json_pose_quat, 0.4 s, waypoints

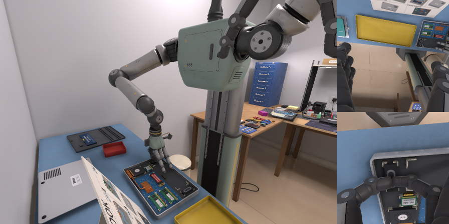R 293 -96 18, 1 3 -100, 3 100 3, 0, tips 0 -9 127, 23 98 134, 0 5 129, -23 103 129. L 411 363 514, 0 0 -100, 0 -100 0, 126, tips 0 76 145, 23 -74 147, 0 -74 147, -23 -74 147. Base. Camera 690 464 482, -62 -73 -28, -77 64 3
{"right": {"position": [0.293, -0.096, 0.018], "rotation": [0.003, 0.017, 1.000, 0.015], "gripper": 0.000, "thumb": [0.000, -0.009, 0.127], "index": [0.023, 0.098, 0.134], "middle": [0.000, 0.005, 0.129], "ring": [-0.023, 0.103, 0.129]}, "left": {"position": [0.411, 0.363, 0.514], "rotation": [0.000, 1.000, 0.000, 0.000], "gripper": 0.126, "thumb": [0.000, 0.076, 0.145], "index": [0.023, -0.074, 0.147], "middle": [0.000, -0.074, 0.147], "ring": [-0.023, -0.074, 0.147]}, "base": [0.000, 0.000, 0.000]}

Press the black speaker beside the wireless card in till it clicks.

{"right": {"position": [0.293, -0.096, 0.000], "rotation": [0.004, 0.017, 1.000, 0.015], "thumb": [0.000, -0.008, 0.129], "index": [0.023, 0.102, 0.129], "middle": [0.000, 0.004, 0.130], "ring": [-0.023, 0.102, 0.129]}, "left": {"position": [0.412, 0.364, 0.513], "rotation": [0.000, 1.000, 0.000, -0.001]}}
